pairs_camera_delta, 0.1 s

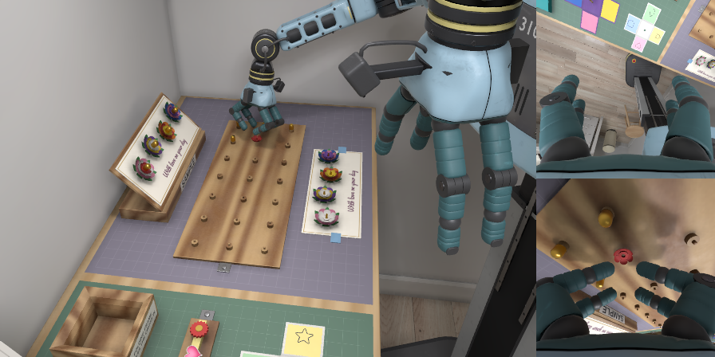R -35 -112 1251, -13 89 44, 78 37 -51, 22, tips 19 -19 109, 19 19 109, -19 19 110, -19 -19 109. L 143 2 435, 2 78 62, -20 -60 77, 112, tips 19 66 131, 19 -66 131, -19 -66 131, -19 66 131. Base. Camera 715, -2 -78 -62

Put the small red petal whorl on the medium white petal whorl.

R: position x=-1 y=+1 z=+3 rotation rx=+0.0 ry=-1.3 rz=-0.4 grip=-1 thumb thumb_x=+0 thumb_y=+0 thumb_z=+0 index index_x=+0 index_y=+0 index_z=+0 middle middle_x=+0 middle_y=+0 middle_z=+0 ring ring_x=+0 ring_y=+0 ring_z=+0 | L: position x=+0 y=+0 z=+0 | base forward=+0 left=+0 turn_left=+0.0
